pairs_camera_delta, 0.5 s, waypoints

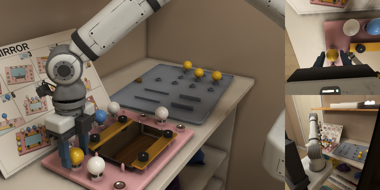R -156 142 700, 0 91 42, 51 -36 78, 50. Base. Camera 475, 0 -91 -41

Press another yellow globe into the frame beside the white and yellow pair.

position x=+0 y=-34 z=-10 rotation rx=-0.2 ry=+0.6 rz=+0.4 grip=+4 | base forward=+0 left=+0 turn_left=+0.0
